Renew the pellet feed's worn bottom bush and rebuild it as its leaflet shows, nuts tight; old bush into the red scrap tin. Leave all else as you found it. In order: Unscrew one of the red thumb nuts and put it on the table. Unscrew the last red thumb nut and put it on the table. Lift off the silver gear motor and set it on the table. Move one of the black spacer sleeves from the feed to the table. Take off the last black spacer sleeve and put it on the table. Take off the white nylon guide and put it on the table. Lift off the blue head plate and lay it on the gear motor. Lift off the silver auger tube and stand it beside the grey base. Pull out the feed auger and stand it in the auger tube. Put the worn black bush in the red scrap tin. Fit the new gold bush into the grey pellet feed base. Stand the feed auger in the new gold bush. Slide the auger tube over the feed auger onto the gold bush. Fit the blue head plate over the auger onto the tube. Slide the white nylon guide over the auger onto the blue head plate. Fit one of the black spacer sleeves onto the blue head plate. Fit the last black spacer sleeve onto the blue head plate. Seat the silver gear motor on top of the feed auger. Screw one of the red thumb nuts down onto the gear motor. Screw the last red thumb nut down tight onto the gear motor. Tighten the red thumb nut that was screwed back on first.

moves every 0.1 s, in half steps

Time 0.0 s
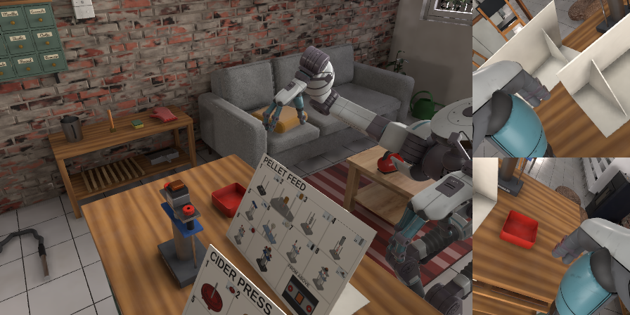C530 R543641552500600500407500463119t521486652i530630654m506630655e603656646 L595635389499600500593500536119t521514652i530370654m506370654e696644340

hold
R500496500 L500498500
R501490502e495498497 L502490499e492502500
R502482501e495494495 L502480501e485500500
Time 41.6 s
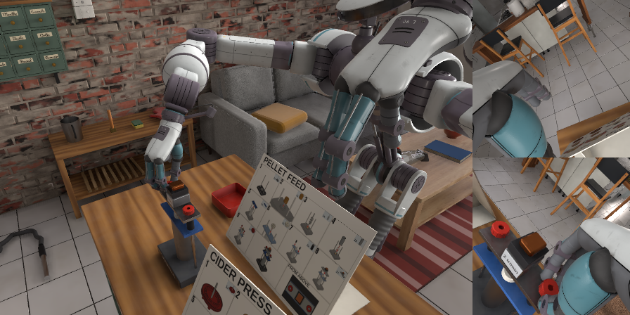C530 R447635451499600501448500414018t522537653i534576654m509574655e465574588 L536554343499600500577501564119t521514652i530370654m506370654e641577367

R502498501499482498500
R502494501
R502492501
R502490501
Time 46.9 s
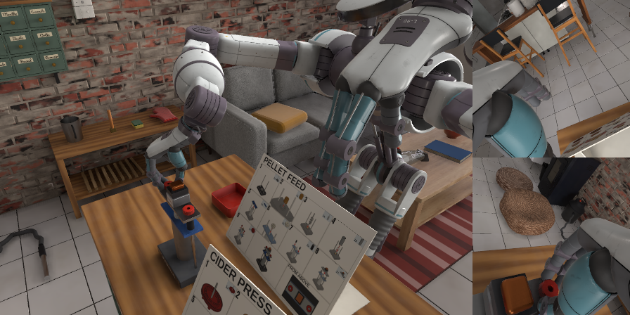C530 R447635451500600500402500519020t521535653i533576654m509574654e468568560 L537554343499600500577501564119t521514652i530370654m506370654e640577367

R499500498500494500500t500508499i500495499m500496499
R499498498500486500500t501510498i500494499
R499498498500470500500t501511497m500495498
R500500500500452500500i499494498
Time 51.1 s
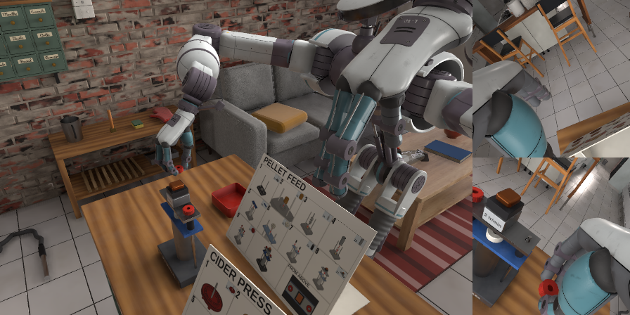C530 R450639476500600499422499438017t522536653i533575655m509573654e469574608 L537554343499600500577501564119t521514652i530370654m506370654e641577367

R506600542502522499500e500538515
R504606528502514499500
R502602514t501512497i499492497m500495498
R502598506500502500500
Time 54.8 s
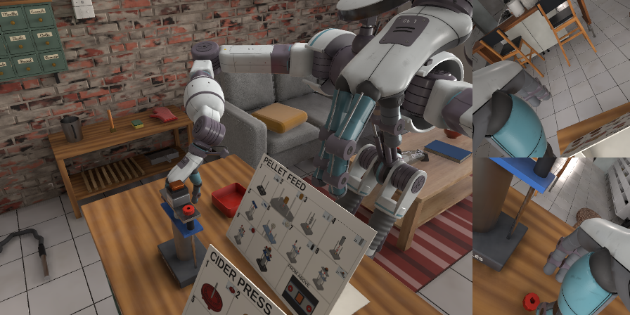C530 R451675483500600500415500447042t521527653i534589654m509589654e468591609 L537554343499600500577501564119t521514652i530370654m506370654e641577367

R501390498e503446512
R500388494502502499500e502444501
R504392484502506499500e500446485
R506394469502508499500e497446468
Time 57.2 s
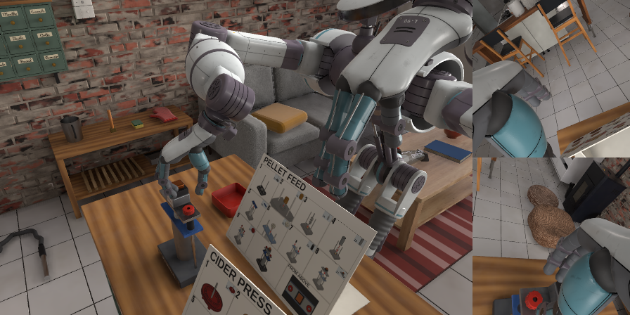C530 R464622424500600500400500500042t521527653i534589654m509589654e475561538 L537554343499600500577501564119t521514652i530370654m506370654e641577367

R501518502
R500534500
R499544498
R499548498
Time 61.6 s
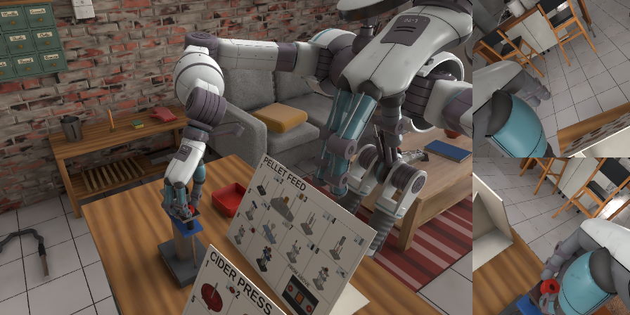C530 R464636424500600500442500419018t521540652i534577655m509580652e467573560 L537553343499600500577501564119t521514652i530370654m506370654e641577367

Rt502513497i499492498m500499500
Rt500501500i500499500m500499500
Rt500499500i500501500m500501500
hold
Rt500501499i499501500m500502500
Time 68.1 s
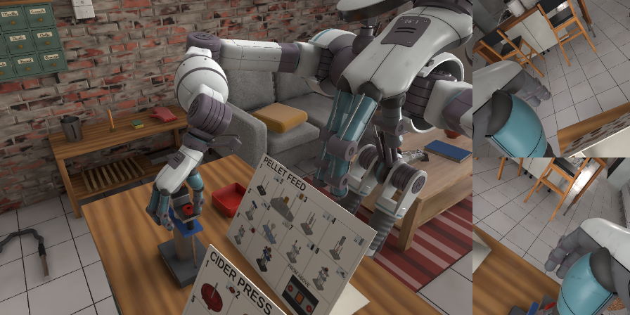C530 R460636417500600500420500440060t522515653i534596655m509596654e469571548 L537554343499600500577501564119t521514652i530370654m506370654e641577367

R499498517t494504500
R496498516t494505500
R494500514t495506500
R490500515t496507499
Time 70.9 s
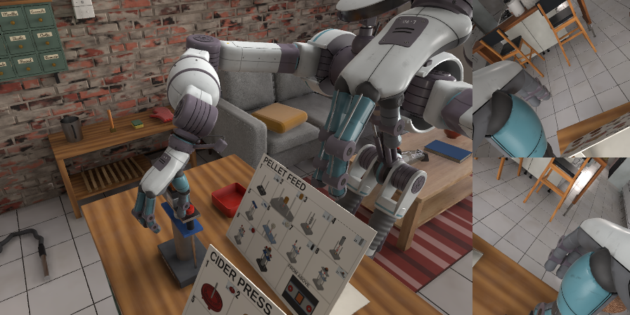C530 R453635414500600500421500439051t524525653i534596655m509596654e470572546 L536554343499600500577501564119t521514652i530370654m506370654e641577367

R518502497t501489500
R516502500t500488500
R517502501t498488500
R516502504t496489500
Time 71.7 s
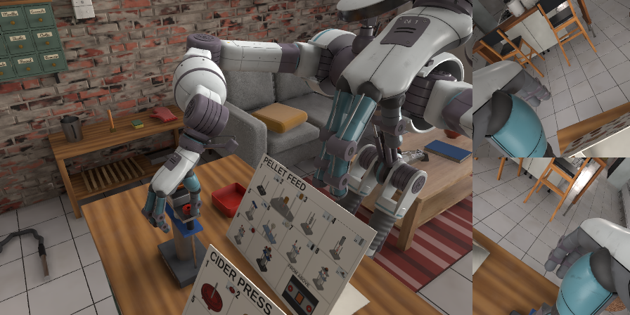C530 R459635415500600500420500440061t524514654i534596655m509596654e470572546 L537554343499600500577501564119t521514652i530370654m506370654e641577367

R508500514t493500500
R506500515t493501500
R502500516t493503500
R500500516t494504499
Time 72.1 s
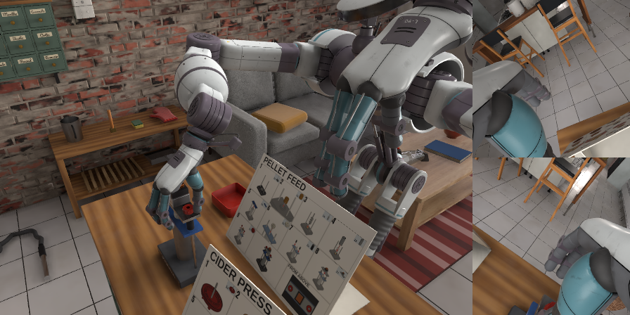C530 R460635417500600500420500439061t521514654i534596655m509596654e469571548 L537554343499600500577501564119t521514652i530370654m506370654e641577367

R498500515t495505499
R496500516t495506499
R494500514t496506499
R490500515t496507499
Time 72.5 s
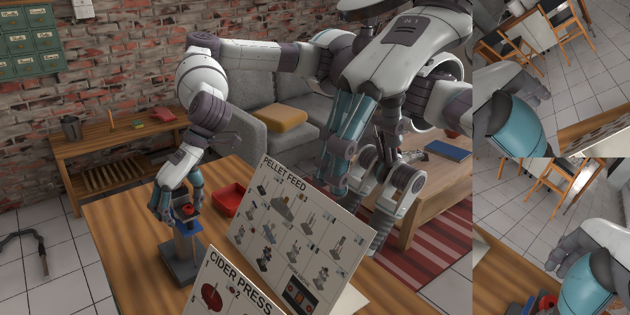C530 R460635420500600500420500439059t520516653i534596655m509596654e469571551 L537554343499600500577501564119t521514652i530370654m506370654e641577367

R491500511t497507499
R491500507t497508499
Rt498509499
hold
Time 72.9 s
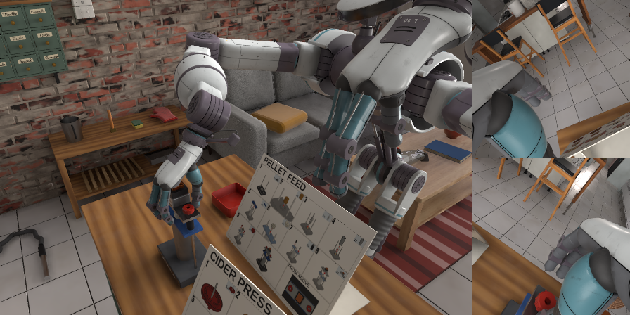C530 R460635421500600500421500439059t519517653i534596655m509596654e468571552 L537553344499600500577501564119t521514652i530370654m506370654e640577367

Rt499510499
R494500500t500510499
R489500505t500511499e501492502
R485500506t501511499
R483498507t501512499
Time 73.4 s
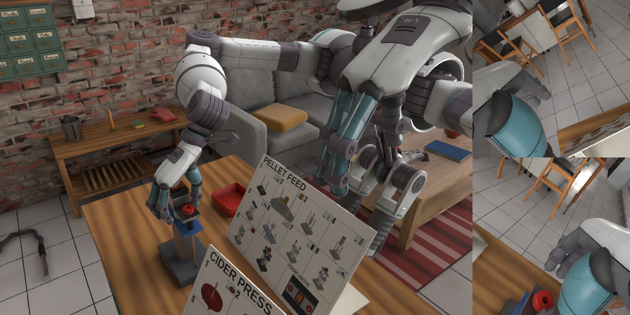C530 R459635422500600500421500439058t519517653i534596655m509596654e468570553 L537553344499600500577501564119t521514652i530370654m506370654e641577367

R482500503
R482500501t502512499
R483500499t503511499
R484500496t504511500
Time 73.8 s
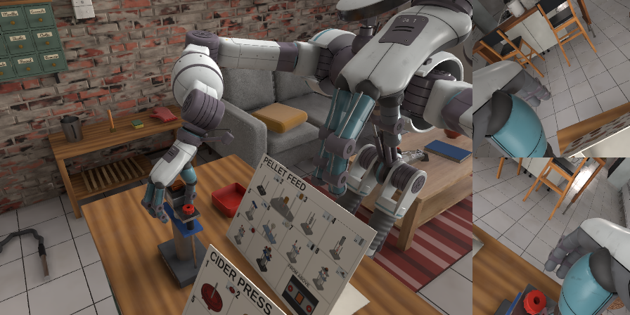C530 R456635423500600500421500439054t518521653i534596655m509596654e468571554 L536553344499600500577501564119t521514652i530370654m506370654e640577367

R486500494t505509500
R487500491t506507500
R489500491t506504500
R491500490t506501500
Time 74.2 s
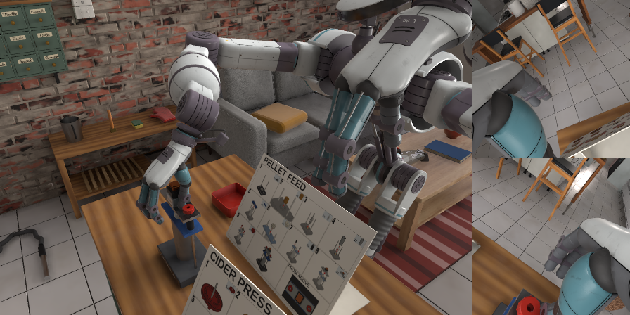C530 R453635422500600500421500439048t519527653i534596655m509596654e468571554 L536554344499600500577501564119t521514652i530370654m506370654e641577367

R494500487t506499500
R496500485t505498500
R498500484t505497500
R500500484t505497500
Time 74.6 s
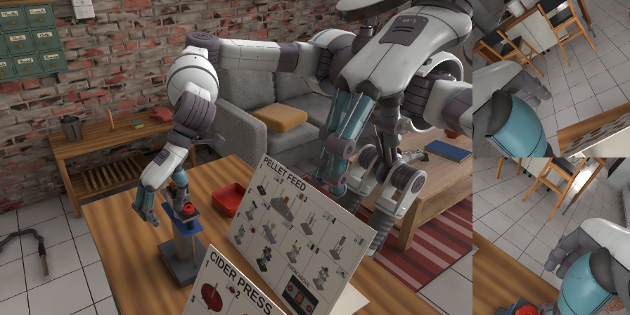C530 R451635420500600500421500439050t521526653i534596655m509596654e468572552 L536554344499600500577501564119t521514652i530370654m506370654e640577367

R502500485t505496501
R504500484t505495501
R506500486t505494501
R510502485t505494501
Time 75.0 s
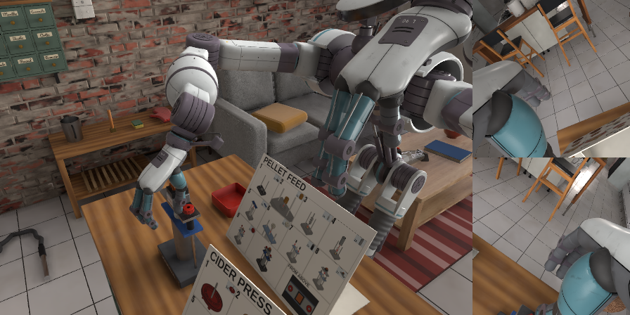C530 R451635417500600500421500439051t521524653i534596655m509596654e469572549 L536554343499600500577501564119t521514652i530370654m506370654e641577367

R515502486t505493501
R517502487t505492501
R518502489t505491501
R518502491t504489500
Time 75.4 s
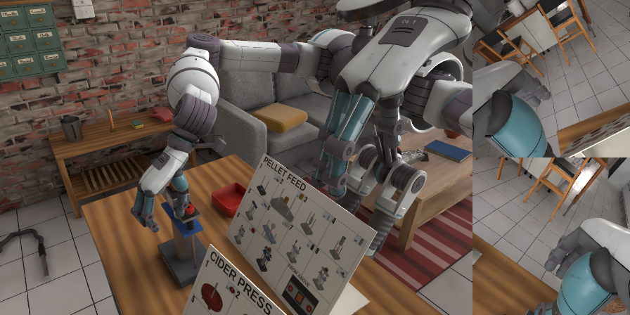C530 R452635415500600500421500439050t524526653i534596655m509596654e470572547 L536554343499600500577501564119t521514652i530370654m506370654e641577367

R517502495t502488500
R516502498t500488500
R517502501t498488500
R516502504t496490500
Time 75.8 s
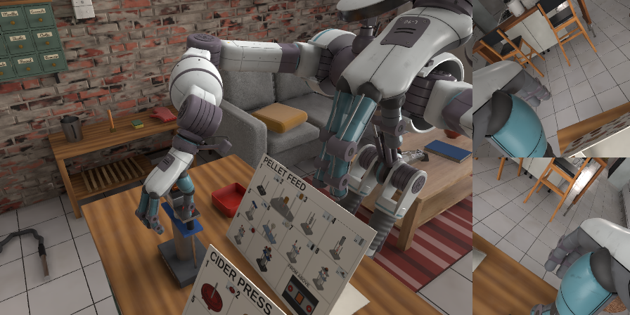C530 R455635413500600500421500439055t528520653i534596655m509596654e470572545 L537554343499600500577501564119t521514652i530370654m506370654e641577367

R514502506t494491500
R513500509t493493500
R511500509t492495500
R510500512t493498500
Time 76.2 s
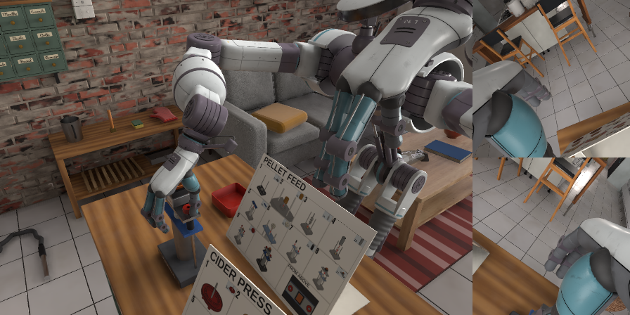C530 R458635414500600500420500440061t525514653i534596655m509596654e470571546 L537554343499600500577501564119t521514652i530370654m506370654e641577367

R508500512t493500500
R506500513t493501500
R504500515t493502500
R502500516t493503500
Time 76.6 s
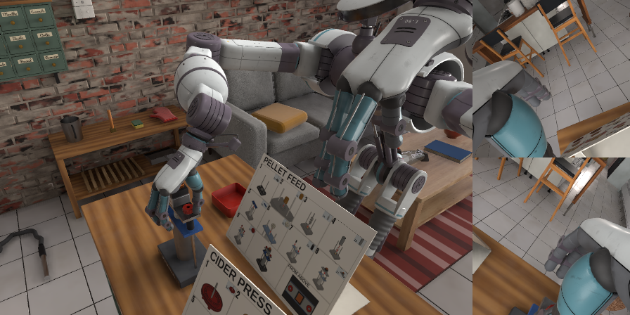C530 R460635416500600500420500440060t522515654i534596655m509596654e470571548 L537554343499600500577501564119t521514652i530370654m506370654e641577367

R499500517t494504500
R496500516t494505500
R494500516t495505499
R492500515t495506499
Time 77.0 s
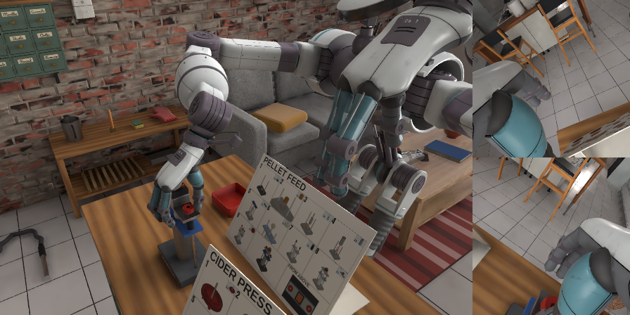C530 R460635419500600500420500439060t520516654i534596655m509596654e469571550 L537554343499600500577501564119t521514652i530370654m506370654e641577367

R489500513t496507499
R487500512t497508499
R486500510t498508499
R486500508t500509499
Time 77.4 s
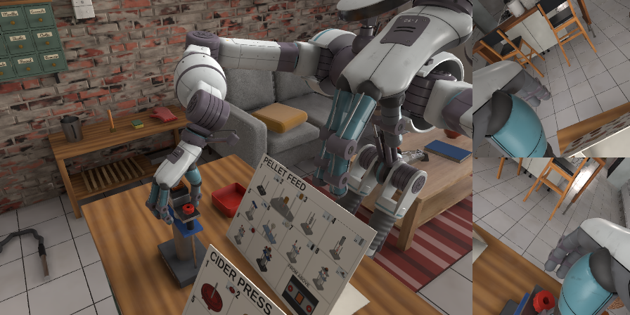C530 R459635422500600500421500439058t517517653i534596655m509596654e468571553 L537553344499600500577501564119t521514652i530370654m506370654e640577367

R485500504
R484500502t502508499
R484500500t503508499
R485500498t504508499
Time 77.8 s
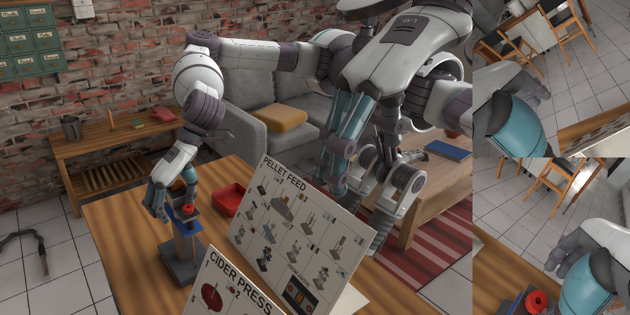C530 R456635423500600500421500439056t517520653i534596655m509596654e468571554 L537553344499600500577501564119t521514652i530370654m506370654e640577367

R484500496t505507499
R486498494
R489498491t506505500
R491500490
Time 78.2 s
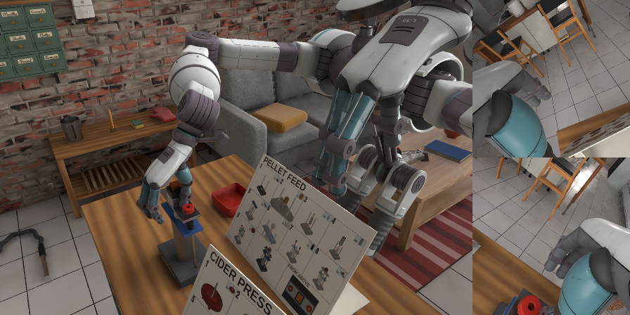C530 R453635422500600500421500439052t518523652i534596655m509596654e468572554 L536553344499600500577501564119t521514652i530370654m506370654e640577367

R492500488t506503501
R494500487t506501501
R496500485t506500501
R498500484t506499501
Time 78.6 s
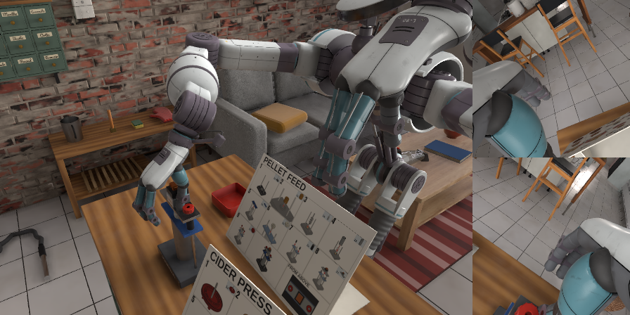C530 R451635420500600500421500439051t520524653i534596655m509596654e468572552 L536553344499600500577501564119t521514652i530370654m506370654e640577367

R501500483
R504502484t506498500
R506502484t506496500
R508502485t505495500
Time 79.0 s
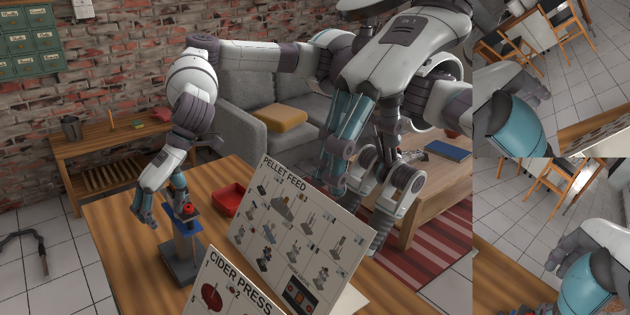C530 R451635418500600500421500439050t522526653i534596655m509596654e469572549 L536554343499600500577501564119t521514652i530370654m506370654e640577367

R512502484t505493501
R515502486t504492501
R516502489t504491501
R516502491t503490501
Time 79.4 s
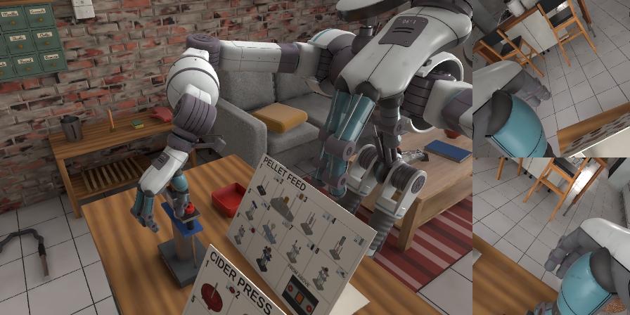C530 R452635415500600500421500439049t524526653i534596655m509596654e470572547 L536554343499600500577501564119t521514652i530370654m506370654e641577367

R517502495t502489501
R518502497t501488501
R518502499t499487500
R517502501t497488500
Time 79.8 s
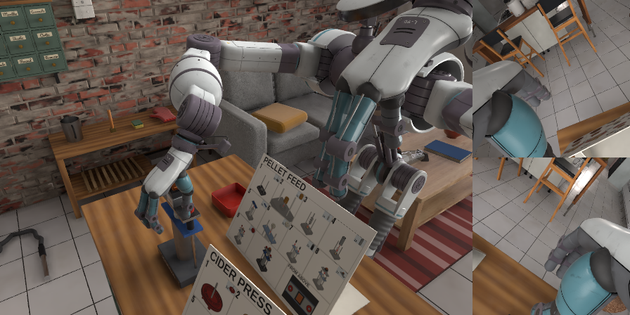C530 R455635413500600500421500439053t527522654i534596655m509596654e470572545 L537554343499600500577501564119t521514652i530370654m506370654e641577367

R516502506t495489500
R515502508t493491500
R511502509t492494500
R509500510
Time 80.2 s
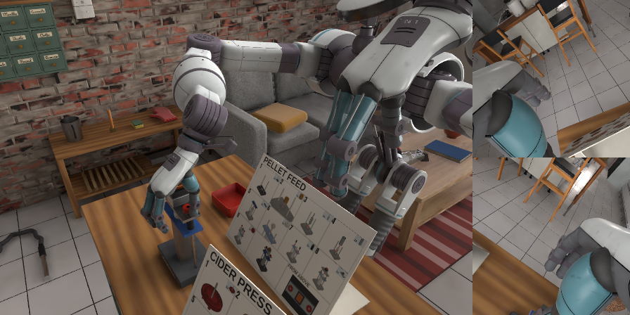C530 R458635414500600500420500439062t525514654i534596655m509596654e470572546 L537554343499600500577501564119t521514652i530370654m506370654e641577367

R510500512t493500499
R508500512t493502499
R507500509t494505499
R511500501t496507500
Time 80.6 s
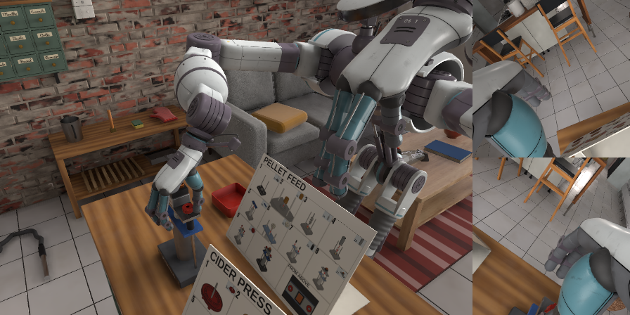C530 R460635416500600500420500439063t519512653i534596655m509596654e470571547 L537553343499600500577501564119t521514652i530370654m506370654e641577367

R516500504t498508500
R517500518t500507500
R511500526500508500500t502504500e498488515
R506498523500522500500t503501500
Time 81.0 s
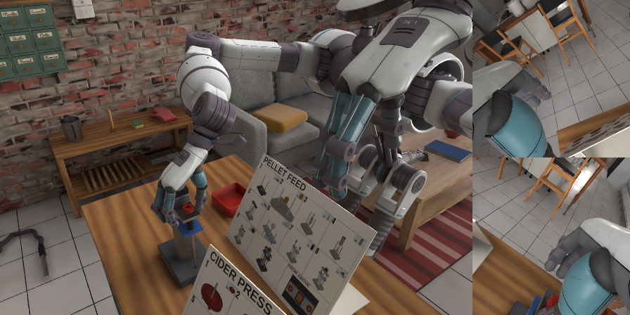C530 R463635419500600500419500441055t518520653i534596655m509596654e469570550 L536554343499600500577501564119t521514652i530370654m506370654e640577367

R501498512500524500500t503500500
R501502504502514499500
hold
hold
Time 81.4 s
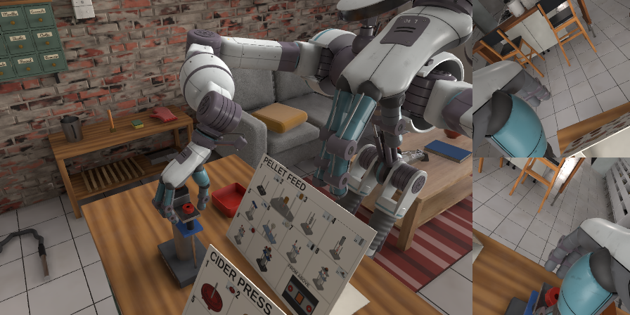C530 R463635420500600500413500450055t521520653i534596655m509596654e470569548 L537554343499600500577501564119t521514652i530370654m506370654e641577367

hold
R502500506500516500500
R501500512500532500500
R502500514500540500500
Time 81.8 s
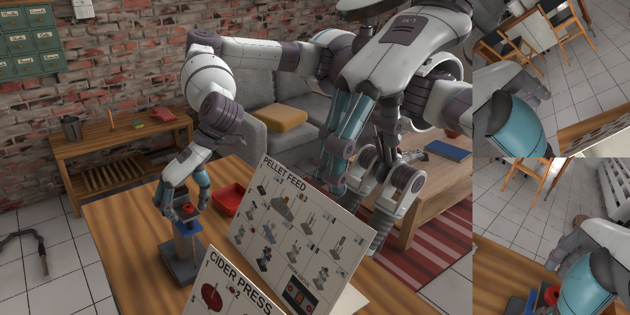C530 R463635422500600500408500460055t521520653i534596655m509596654e470568547 L536553344499600500577501564119t521514652i530370654m506370654e640577367

R499500513501538502500
R501500510502532501500
R500498508502524499500
R499498504500514500500
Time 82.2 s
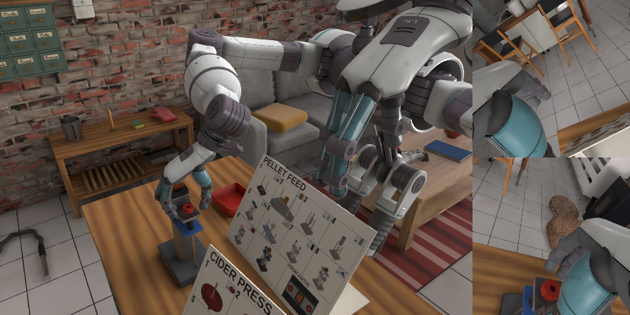C530 R463635424500600500402500482055t521520653i534596655m509596654e472567542 L537554343499600500577501564119t521514652i530370654m506370654e641577367

hold
hold
hold
Rt500501500i500498500m500498500
Rt500505500i500495500m500495500
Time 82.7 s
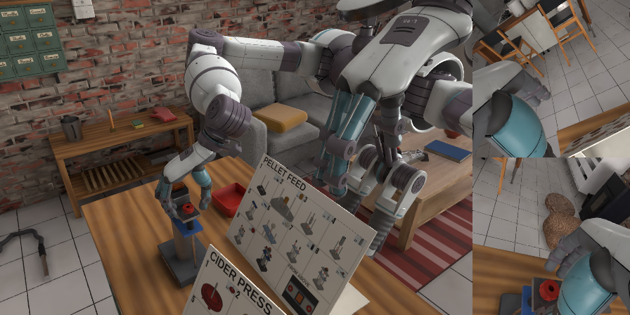C530 R463635424500600500401500484054t521521653i533595655m509595654e472567542 L537554343499600500577501564119t521514652i530370654m506370654e641577367

Ri500495500m500495500
Rt500504500i500495500m500495500
Rt500504500i500495500m500495500
Ri500495500m500495500
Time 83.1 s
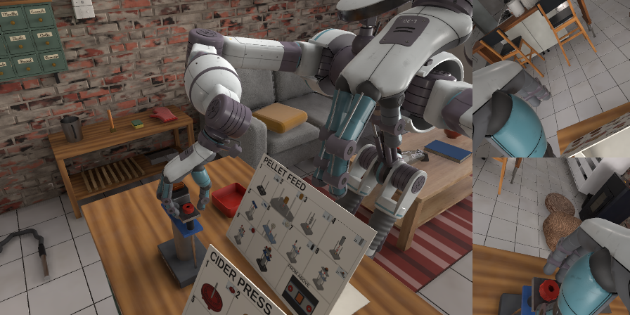C530 R463635424500600500401500484041t521526653i533588655m509588654e472567542 L537554343499600500577501564119t521514652i530370654m506370654e641577367

Rt500504500i500495500m500495500
Rt500504500i500495500m500495500
Rt500504500i500495500m500495500
Rt500504500i500495500m500495500
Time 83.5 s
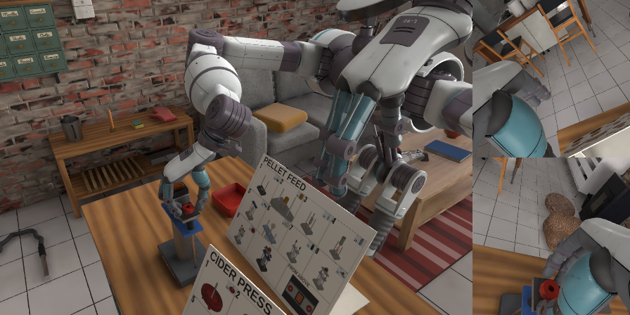C530 R463635424500600500401500484031t521531653i533582655m509582654e472567542 L537554343499600500577501564119t521514652i530370654m506370654e641577367

Rt500504500i500495500m500495500
Rt500504500i500495500m500495500
Rt500504500i500495500m500495500
Rt500505500i500494500m500495500
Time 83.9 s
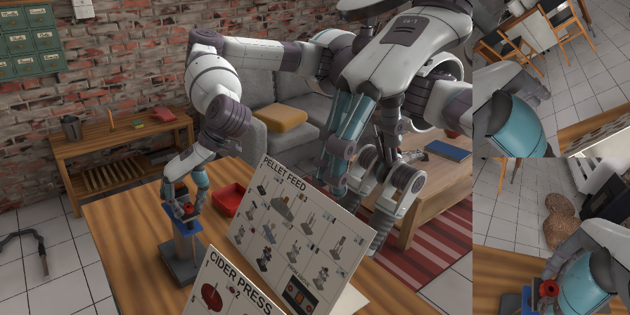C530 R463635424500600500401500484021t521534653i534576655m509576655e472567542 L537554343499600500577501564119t521514652i530370654m506370654e641577367

Rt500501500i500499500m500499500
Rt500507498i499497498m500498498
Rt501514496i499494497m500495497
Rt502518495i499492497m500492496
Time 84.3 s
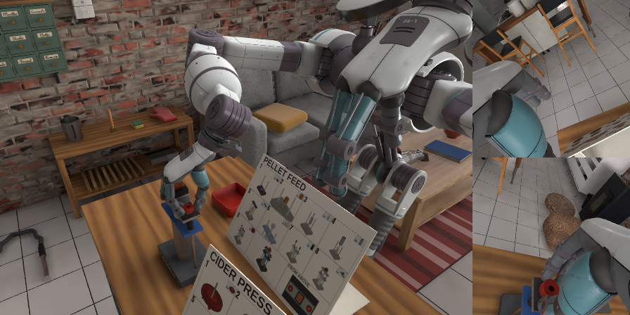C530 R463635424500600500401500484019t522536653i534576654m509575654e472567542 L537554343499600500577501564119t521514652i530370654m506370654e641577367

hold
R500500500500490500500i498491498m499492497
R500500500500476500500
R500500500500458500500
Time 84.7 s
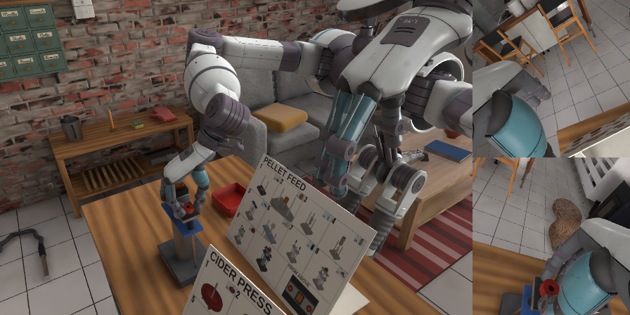C530 R463635424500600500404500473018t522536653i533575655m509575654e471567544 L537554343499600500577501564119t521514652i530370654m506370654e641577367

R501500502500444500500
R501500502500436500500
R501500502499434498500
R501500502499434498500
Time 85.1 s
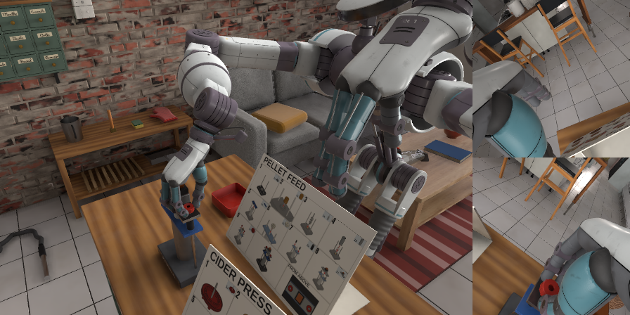C530 R463635424499600501425500434018t522537653i533576655m508575654e468570554 L537554343499600500577501564119t521514652i530370654m506370654e641577367

R501500502498432499500
R501500502498432499500
R499500502499436498500
R501500502499450498500t500516496
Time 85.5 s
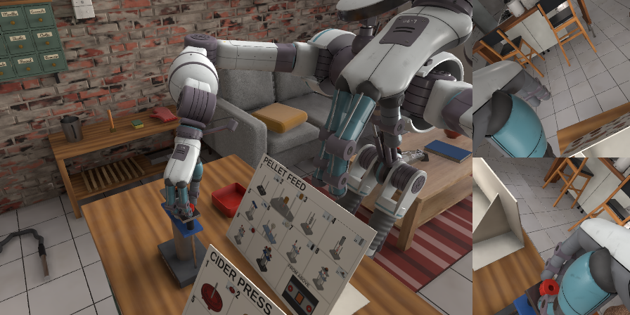C530 R463635424499600501463500407018t522537653i533576655m508575654e466574562 L537554343499600500577501564119t521514652i530370654m506370654e641577367

R501500502499466498500
R501498502499482498500
R501496502
R501494502
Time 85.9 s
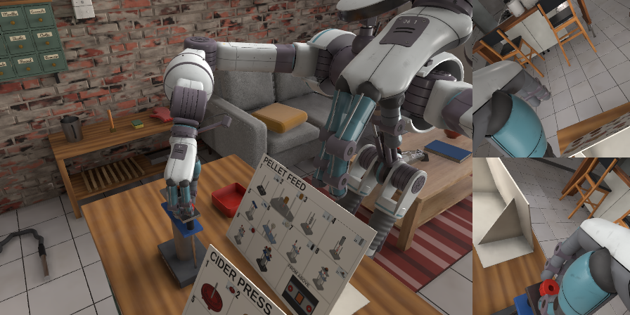C530 R463634424499600500474500403018t522537653i533576655m508575654e466577564 L537554343499600500577501564119t521514652i530370654m506370654e641577367

R501494502
hold
hold
hold
R501492502
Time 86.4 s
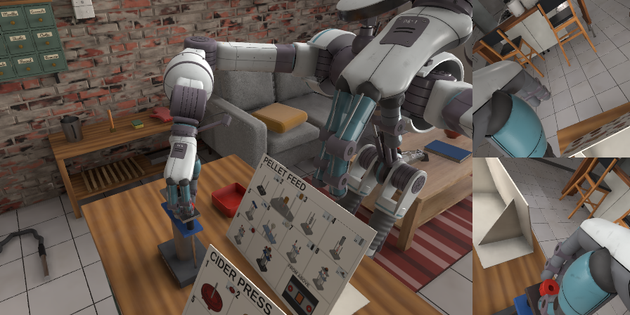C530 R464634424500600500474500404018t522537653i533576655m508575654e466577564 L537554343499600500577501564119t521514652i530370654m506370654e641577367

R501486502e502486499
R501482502
R500484500
R500490500
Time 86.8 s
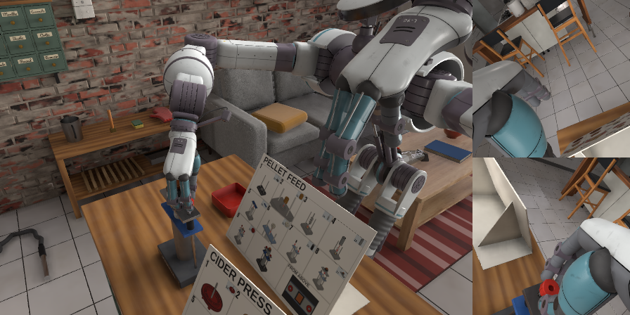C530 R464630424500600500474500404018t522537653i533576655m508575654e466574564 L537554344499600500577501564119t521514652i530370654m506370654e641577367

hold
hold
hold
R500492500
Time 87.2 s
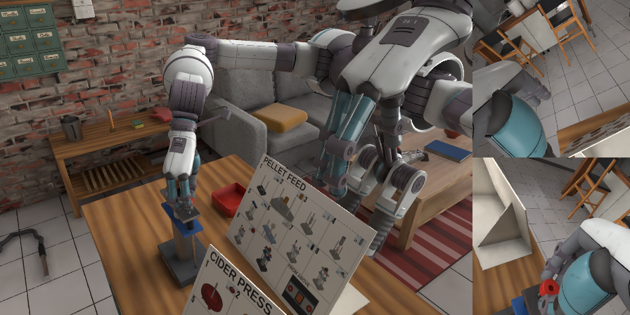C530 R463630424500600500474500404018t522537653i533576655m508575654e466574564 L536554343499600500577501564119t521514652i530370654m506370654e641577367

R500482500
R498464501
R493452506500502500500
R475446522500508500500
